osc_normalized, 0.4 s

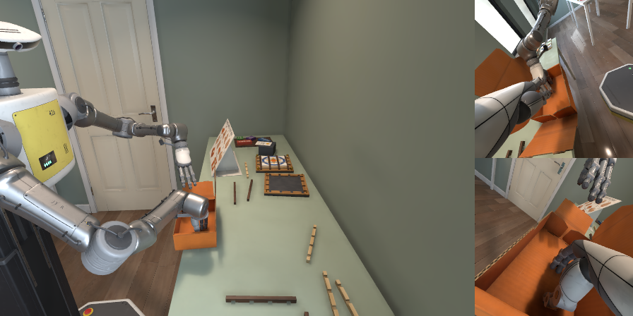R 547 99 799, 0 0 -100, 3 100 0, 48, tips 13 19 134, 25 84 136, 7 83 135, -11 84 131. L 470 328 944, -3 11 -99, -30 95 11, 41, tips 30 -105 101, 32 -157 100, 5 -166 110, -19 -156 105. Base. Camera 651 -824 1524, 7 92 -39, 100 -9 -2

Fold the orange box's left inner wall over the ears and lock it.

[0.000, 0.000, 0.000, 0.000, 0.000, 0.000, 0.00, 0.000, -0.006, -0.004, 0.000, 0.000, 0.000, 0.000, 0.000, 0.000, 0.000, 0.000, 0.000, 0.050, -0.002, 0.038, -0.010, -0.005, -0.055, 0.23, 0.000, 0.000, 0.000, -0.007, 0.008, 0.017, 0.000, 0.000, 0.000, 0.000, 0.000, 0.000, 0.000, 0.000, 0.000]
